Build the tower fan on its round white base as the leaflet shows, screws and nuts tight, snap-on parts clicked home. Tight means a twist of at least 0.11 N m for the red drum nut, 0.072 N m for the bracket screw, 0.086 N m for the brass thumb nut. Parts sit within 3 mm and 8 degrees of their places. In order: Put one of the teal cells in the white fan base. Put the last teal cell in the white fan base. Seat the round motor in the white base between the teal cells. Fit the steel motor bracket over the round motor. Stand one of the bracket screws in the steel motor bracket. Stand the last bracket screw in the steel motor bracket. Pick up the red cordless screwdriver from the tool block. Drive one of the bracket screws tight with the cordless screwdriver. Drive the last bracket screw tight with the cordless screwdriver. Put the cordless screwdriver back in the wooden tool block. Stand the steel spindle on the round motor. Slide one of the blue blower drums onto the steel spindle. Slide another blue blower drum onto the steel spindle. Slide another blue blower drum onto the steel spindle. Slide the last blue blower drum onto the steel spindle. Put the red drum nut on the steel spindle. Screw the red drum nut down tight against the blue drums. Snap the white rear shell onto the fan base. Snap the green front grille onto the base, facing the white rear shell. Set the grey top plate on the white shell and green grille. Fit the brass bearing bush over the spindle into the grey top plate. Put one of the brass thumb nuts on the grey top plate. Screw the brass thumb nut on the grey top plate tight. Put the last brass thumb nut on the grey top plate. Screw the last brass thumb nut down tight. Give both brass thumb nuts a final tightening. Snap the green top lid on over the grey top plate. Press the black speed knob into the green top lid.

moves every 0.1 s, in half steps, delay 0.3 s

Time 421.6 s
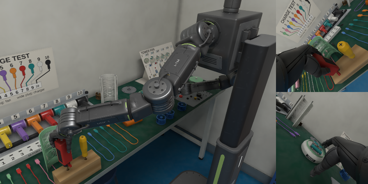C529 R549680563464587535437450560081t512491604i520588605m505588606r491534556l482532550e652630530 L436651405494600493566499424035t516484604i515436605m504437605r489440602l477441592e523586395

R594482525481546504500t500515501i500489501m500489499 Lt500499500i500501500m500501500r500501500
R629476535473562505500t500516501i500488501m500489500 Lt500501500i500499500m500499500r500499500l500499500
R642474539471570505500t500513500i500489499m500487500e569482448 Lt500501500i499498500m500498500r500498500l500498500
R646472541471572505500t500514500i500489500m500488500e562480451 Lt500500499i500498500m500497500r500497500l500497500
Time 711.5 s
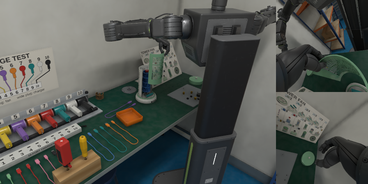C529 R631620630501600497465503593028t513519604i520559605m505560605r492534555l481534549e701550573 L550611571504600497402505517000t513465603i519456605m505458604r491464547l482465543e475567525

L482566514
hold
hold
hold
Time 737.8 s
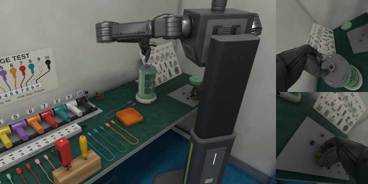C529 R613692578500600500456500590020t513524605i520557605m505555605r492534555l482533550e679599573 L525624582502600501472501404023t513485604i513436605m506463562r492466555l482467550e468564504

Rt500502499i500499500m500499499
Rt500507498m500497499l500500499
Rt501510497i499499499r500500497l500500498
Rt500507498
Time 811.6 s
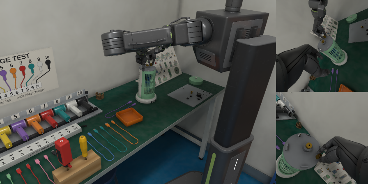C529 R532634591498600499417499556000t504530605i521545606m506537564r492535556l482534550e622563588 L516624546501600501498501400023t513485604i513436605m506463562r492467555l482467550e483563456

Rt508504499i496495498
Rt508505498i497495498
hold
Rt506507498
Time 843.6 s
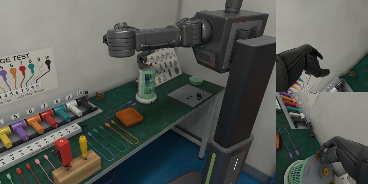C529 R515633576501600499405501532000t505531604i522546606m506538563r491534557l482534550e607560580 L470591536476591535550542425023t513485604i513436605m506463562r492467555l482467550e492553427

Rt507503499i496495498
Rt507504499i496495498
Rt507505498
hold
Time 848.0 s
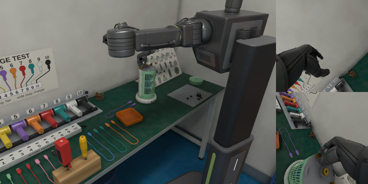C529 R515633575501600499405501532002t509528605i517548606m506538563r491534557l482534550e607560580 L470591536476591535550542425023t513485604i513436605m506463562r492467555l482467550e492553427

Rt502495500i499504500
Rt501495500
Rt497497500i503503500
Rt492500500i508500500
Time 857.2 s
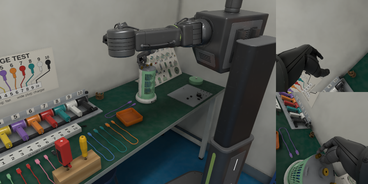C529 R515633576501600499405501532000t505531604i522546606m506538563r491534557l482534550e607560580 L470591536476591535550542425023t513485604i513436605m506463562r492467555l482467550e492553427

Rt507503499i496495497
Rt507504499i496495498
Rt507505499i497494498
hold
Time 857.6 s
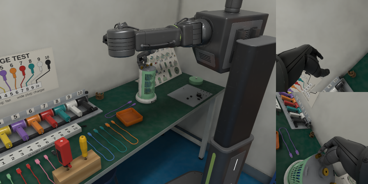C529 R515633576501600499405501532001t507529604i518548606m506538563r491534557l482534550e607560580 L470591536476591535550542425023t513485604i513436605m506463562r492467555l482467550e492553427

Rt503498500i499501500
Rt502495500i499504500
Rt502495500i500504500
Rt498496500i503503500
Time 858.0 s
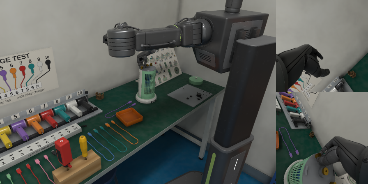C529 R515633576501600499405501532003t512527605i513549606m506538563r491534557l482534550e607560580 L470591536476591535550542425023t513485604i513436605m506463562r492467555l482467550e492553427

Rt492500500i507500500
Rt489503500i510497500
Rt490506500i509495500
Rt496506499i504494499
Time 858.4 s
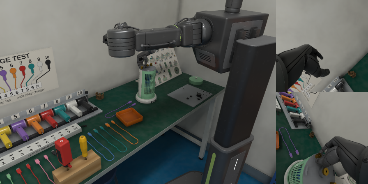C529 R515633576501600499405501532010t512522605i515553606m506538563r491534557l482534550e607560580 L470591536476591535550542425023t513485604i513436605m506463562r492467555l482467550e492553427

Rt502507499i498493499
Rt506508499i495492498
Rt507505500
hold
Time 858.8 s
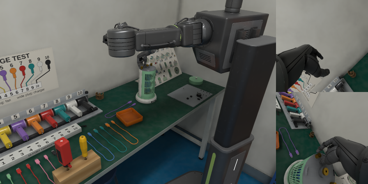C529 R515633576501600499405501532002t502528605i524547606m506538563r491534557l482534550e607560580 L470591536476591535550542425023t513485604i513436605m506463562r492467555l482467550e492553427

Rt505502500i497495499
Rt505503499i496495498
Rt506503499i496495498
Rt507503499i496495498
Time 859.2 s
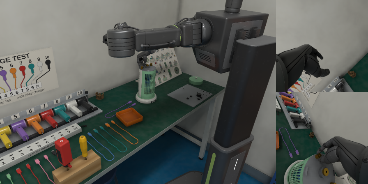C529 R515633576501600499405501532000t505531605i522546606m506538563r491534557l482534550e607560580 L470591536476591535550542425023t513485604i513436605m506463562r492467555l482467550e492553427

Rt507503499i496495498
Rt507504499i496494498
Rt506505498
Rt503499500i498500500
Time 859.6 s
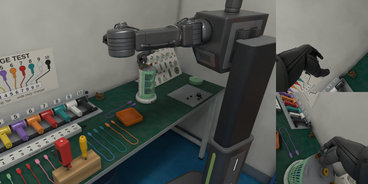C529 R515633576501600499405501532001t508529605i518548606m506538563r491534557l482534550e607560580 L470591536476591535550542425023t513485604i513436605m506463562r492467555l482467550e492553427

Rt502497500i499503500
Rt502495500i500505500
Rt499496500i501504499
Rt494498500i505501500
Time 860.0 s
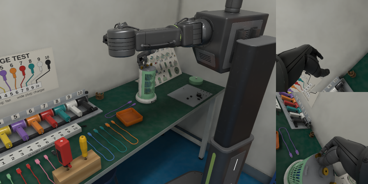C529 R515633576501600500405501532005t512526605i513549606m506538563r491534557l482534550e607560580 L470591536476591535550542425023t513485604i513436605m506463562r492467555l482467550e492553427

Rt490502500i510498500
Rt489505500i510495500
Rt494506499i506494499
Rt500507500i500493499
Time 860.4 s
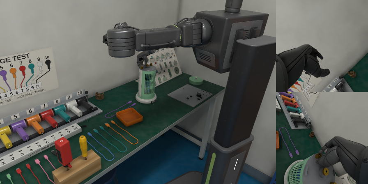C529 R515633576501600499405501532011t510522605i516553606m506538563r491534557l482534550e607560580 L470591536476591535550542425023t513485604i513436605m506463562r492467555l482467550e492553427

Rt505508499i496493498
Rt506507499i495493498
Rt505503500i496495499
Rt505502500
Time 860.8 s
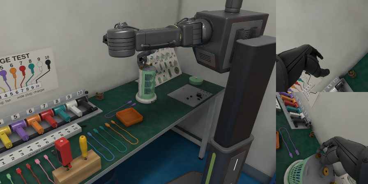C529 R515633576501600499405501532000t503529605i524546606m506538563r491534557l482534550e607560580 L470591536476591535550542425023t513485604i513436605m506463562r492467555l482467550e492553427

Rt506502499i497495498
Ri496495498
Rt507503499
Rt507503499i496495498
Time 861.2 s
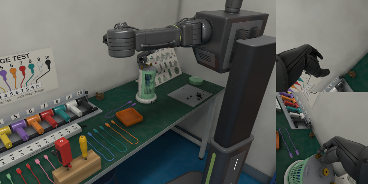C529 R515633576501600499405501532000t505530605i521547606m506538563r491534557l482534550e607560580 L470591536476591535550542425023t513485604i513436605m506463562r492467555l482467550e492553427

Rt507504499
Rt507504499i497494498
hold
Rt504497500i499502500
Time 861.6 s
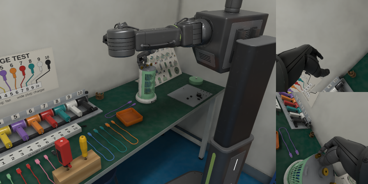C529 R515634576501600499405501532002t509528604i516548606m506538563r491534557l482534550e607560580 L470591536476591535550542425023t513485604i513436605m506463562r492467555l482467550e492553427

Rt503494500i499505500
Rt502495500i500505500
Rt497497500i504503500
Rt491501500i508499500
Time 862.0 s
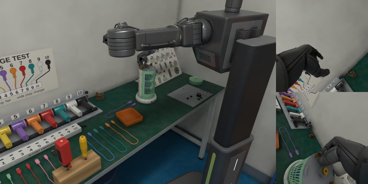C529 R515634576501600499405501532005t512526605i513550606m506538563r491534557l482534550e607560580 L470591536476591535550542425023t513485604i513436605m506463562r492467555l482467550e492553427

Rt488504500i510496500
Rt491506500i507494499
Rt497506500i503494499
Rt503507500i498493499
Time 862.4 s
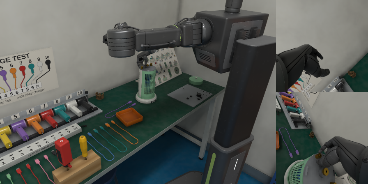C529 R515633575501600499405501532010t508523605i519552606m506538563r491534557l482534550e607560580 L470591536476591535550542425023t513485604i513436605m506463562r492467555l482467550e492553427

Rt506508499i495492498
Rt507505500i496494499
hold
Rt505502499i497495498
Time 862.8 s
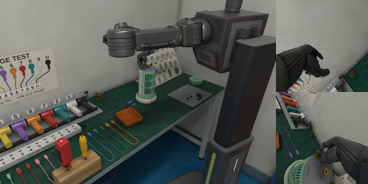C529 R515633576501600499405501532000t503530605i523546606m506538563r491534557l482534550e607560580 L470591536476591535550542425023t513485604i513436605m506463562r492467555l482467550e492553427

Rt506502499i496495498
R504500498t507502499
Rt507502499i496495498
Rt507503499i496495498
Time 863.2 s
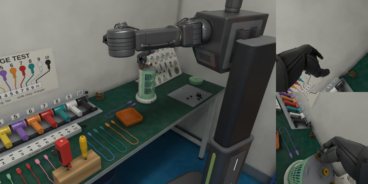C529 R515633576501600499405501532000t506531605i521547606m506538563r491534557l482534550e607560580 L470591536476591535550542425023t513485604i513436605m506463562r492467555l482467550e492553427

Rt507504498
Ri498494498
Rt503499500i498501499
Rt503496500i499504499
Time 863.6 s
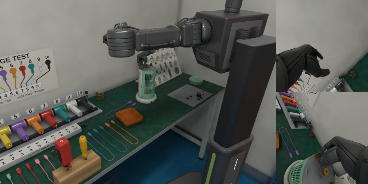C529 R515634576501600499405501532003t510528605i515548606m506538563r491534557l482534550e607561580 L470591536476591535550542425023t513485604i513436605m506463562r492467555l482467550e492553427

Rt502495500i499505499
Rt499496500i502503500
Rt493499500i506501500
Rt489503500i510497500
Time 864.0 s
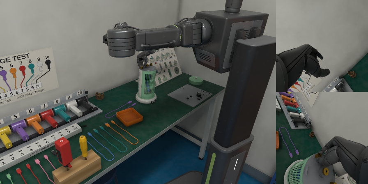C529 R515634576501600499405501532007t513525604i513551605m506538563r491534557l482534550e607561580 L470591536476591535550542425023t513485604i513436605m506463562r492467555l482467550e492553427

Rt490506500i510495500
Rt495506500i505494500
Rt501507500i499493500
Rt505507500i495492499
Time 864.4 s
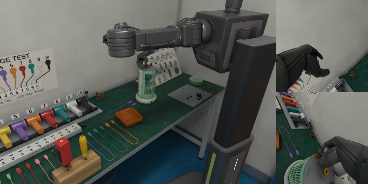C529 R515634576501600499405501532008t505524604i521551605m506538563r491534557l482534550e607561580 L470591536476591535550542425023t513485604i513436605m506463562r492467555l482467550e492553427

Rt506507499i495493498
Rt505503500i496495498
Rt505502499
Rt506502499i497496498
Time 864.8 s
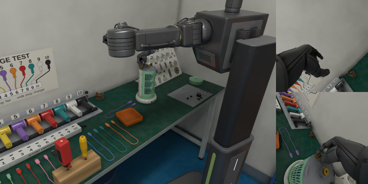C529 R515634575501600499405501532000t504531605i522546606m506538563r491534557l482534550e607561580 L470591536476591535550542425023t513485604i513436605m506463562r492467555l482467550e492553427

Rt507503499i497495498
Rt507503499i496495498
Rt507504499i496495498
Rt507504499i496494498
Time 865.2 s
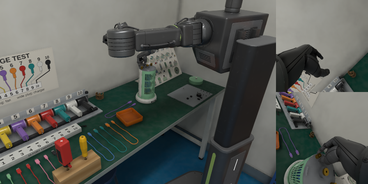C529 R515634576501600499405501532000t506530604i520547606m506538563r491534557l482534550e607561580 L470591536476591535550542425023t513485604i513436605m506463562r492467555l482467550e492553427

hold
Rt505506498
Rt502497500i499502500
Rt502495500i499505500
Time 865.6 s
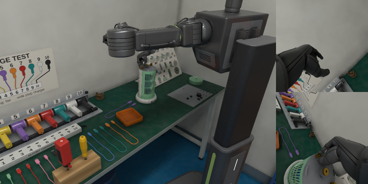C529 R515634576501600499405501532003t511527605i514549606m506538563r491534557l482534550e607561580 L470591536476591535550542425023t513485604i513436605m506463562r492467555l482467550e492553427

Rt500495500i500505500
Rt495498500i504502500
Rt490501500i509498500
Rt489505500i511495500
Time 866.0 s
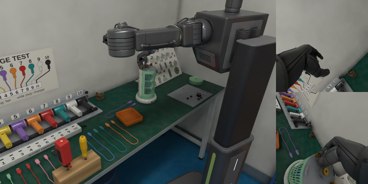C529 R515634576501600499405501532008t514524605i513552606m506538563r491534557l482534550e607561580 L470591536476591535550542425023t513485604i513436605m506463562r492467555l482467550e492553427

Rt493506499i508494499
Rt499507500i502494499
Rt504507499i497493498
Rt506507499i495493498
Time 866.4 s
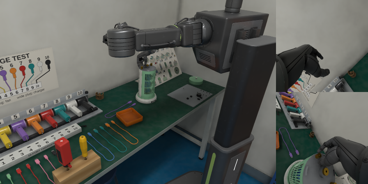C529 R515634576501600499405501532006t503525605i523550606m506538563r491534557l482534550e607561580 L470591536476591535550542425023t513485604i513436605m506463562r492467555l482467550e492553427

Rt506504500i496495499
Ri496495499
Rt505502500i496496499
Rt506502499i496495498
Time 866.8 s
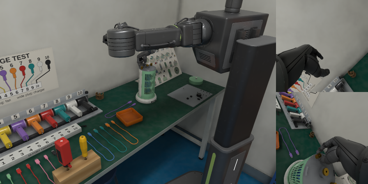C529 R515634576501600499405501532000t505531604i522545605m506538563r491534557l482534550e607561580 L470591536476591535550542425023t513485604i513436605m506463562r492467555l482467550e492553427

Rt507503499i496495498
Rt507504498i496495497
Rt507504498i496495497
Rt506505498i497494498
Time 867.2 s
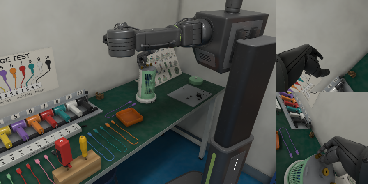C529 R515634575501600499405501532001t507529605i519547606m506538563r491534557l482534550e607561580 L470591536476591535550542425023t513485604i513436605m506463562r492467555l482467550e492553427

Rt506506498
Rt503498500i499501500
Rt502495500i499504500
Rt501495500i500505500
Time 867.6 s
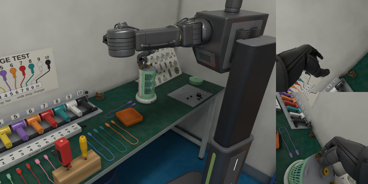C529 R515634576501600499405501532003t512527604i514549606m506538563r491534557l482534550e607561580 L470591536476591535550542425023t513485604i513436605m506463562r492467555l482467550e492553427

Rt497497500i503503500
Rt492500500i507500500
Rt489504500i510496500
Rt490506500i509495500
